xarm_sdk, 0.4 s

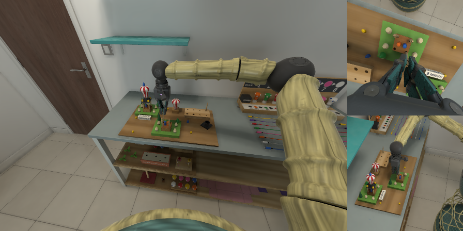R 705 68 144, 0 0 -100, 13 99 0, 7. Camera 136 1 555, 78 1 -62, 1 -100 0
arm.set_servo_cartesian([705.0, 67.7, 144.0, -179.8, -0.2, 172.8])
arm.set_gripper_position(50)

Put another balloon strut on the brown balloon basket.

arm.set_servo_cartesian([704.3, 67.4, 139.3, -179.8, -0.1, 172.8])
arm.set_gripper_position(0)
